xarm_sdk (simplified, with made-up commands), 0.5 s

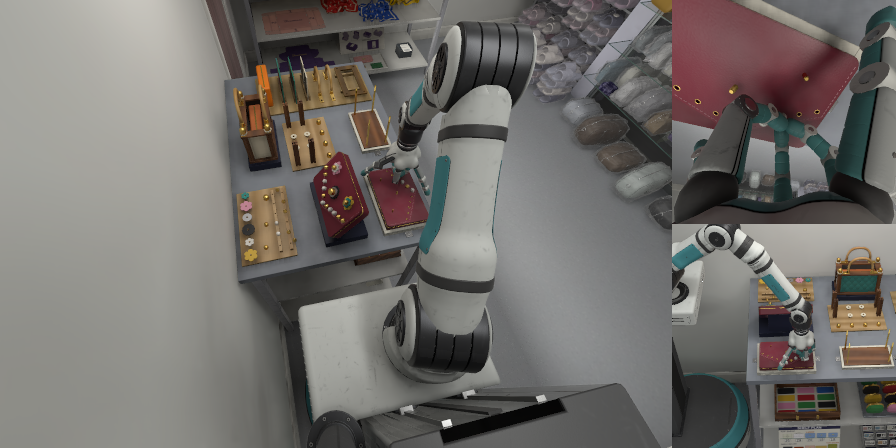R 579 -157 49, 1 0 -100, 84 -55 1, 0, tips 0 -6 131, 108 -35 133, 6 5 134, -7 4 132, -107 -35 134. Base. Head -12 60. Camera 4 173 825, 49 -10 -87, -21 -98 0
arm.set_servo_cartesian([579.2, -157.5, 48.5, 179.2, -0.2, 56.7])
arm.set_gripper_position(0)
arm.move_thumb(0.0, -6.5, 130.6)
arm.move_index(108.3, -35.2, 133.3)
arm.move_middle(5.7, 4.7, 133.6)
arm.move_ring(-6.7, 4.3, 132.0)
arm.move_little(-106.8, -34.7, 134.3)
base.move(0.0, 0.0, 0.0)
head.move(-11.8, 60.0)

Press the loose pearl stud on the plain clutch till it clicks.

arm.set_servo_cartesian([575.2, -154.8, 87.8, 180.0, 0.0, 55.3])
arm.set_gripper_position(77)
arm.move_thumb(0.0, -16.6, 133.3)
arm.move_index(112.3, -36.2, 129.3)
arm.move_middle(9.7, 13.2, 132.9)
arm.move_ring(-9.8, 13.6, 132.8)
arm.move_little(-112.8, -37.0, 128.6)
base.move(0.3, -0.1, 0.0)
